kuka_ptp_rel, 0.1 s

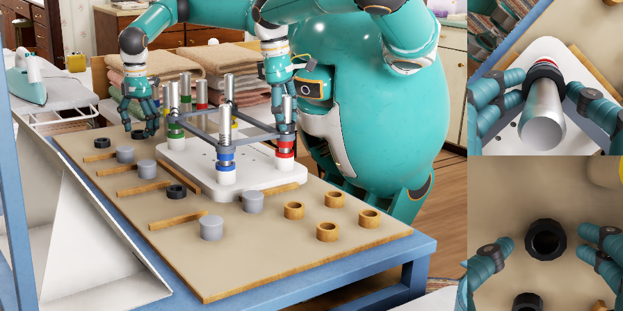R joints 90 81 -73 107 92 -79 -68, 481 -305 36, 0 0 -100, -41 91 0, 59, tips 0 -39 146, 12 38 146, -12 38 147. L joints 130 63 -91 132 -63 81 133, 309 125 145, -13 11 -99, 74 68 -2, 38, tips 0 28 145, 12 -26 146, -12 -28 146. Torso joints 427. Base. Camera 1012 1100 516, -47 -81 -35, -86 51 0

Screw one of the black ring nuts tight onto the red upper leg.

R: PTP_REL {A1 -0.08, A2 0.05, A3 -0.02, A4 0.09, A5 -0.05, A6 0.08, A7 0.03}
R: GRIP(59.8)
L: PTP_REL {A1 0.09, A2 0.25, A3 0.12, A4 0.27, A5 -0.24, A6 -0.17, A7 0.12}
L: GRIP(50.6)
L: SET_thumb({thumb_x 0.0, thumb_y 4.7, thumb_z 0.0})
L: SET_index({index_x 0.0, index_y -6.9, index_z 0.0})
L: SET_middle({middle_x 0.0, middle_y -3.7, middle_z 0.0})
